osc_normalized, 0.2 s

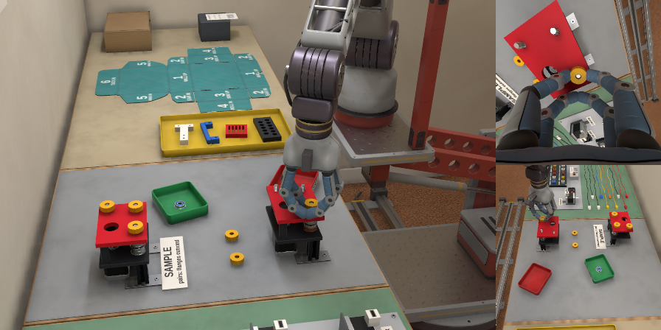R 595 544 916, -1 -1 -100, -90 44 0, 17, tips 19 -16 145, 18 17 146, -18 3 141, -18 -5 141. Camera 839 1392 1502, -14 -86 -50, -99 16 0

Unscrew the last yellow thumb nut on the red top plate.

[-0.050, 0.012, 0.000, 0.003, -0.003, 0.698, 0.95, 0.000, 0.000, 0.000, 0.000, 0.000, 0.000, 0.000, 0.000, 0.000, 0.000, 0.000, 0.000]
